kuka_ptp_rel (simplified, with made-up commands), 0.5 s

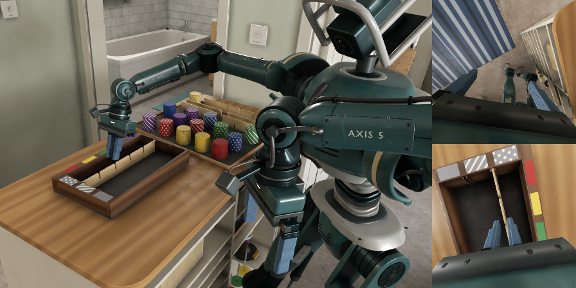R joints 97 54 -113 71 -71 59 -30, 580 -373 84, 23 20 -95, 66 -75 0, 16. L joints -28 128 39 119 121 -78 48, 370 259 252, 0 0 -100, 0 -100 0, 110. Torso joints 427. Base. Camera 609 661 659, -30 -84 -46, -95 31 6

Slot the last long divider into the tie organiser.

R: PTP_REL {A1 11.05, A2 19.94, A3 -3.71, A4 20.04, A5 -10.54, A6 5.44, A7 18.19}
L: PTP_REL {A1 -0.21, A2 -0.04, A3 -0.13, A4 0.14, A5 -0.25, A6 0.28, A7 0.08}
SET_torso({t1 2.1})
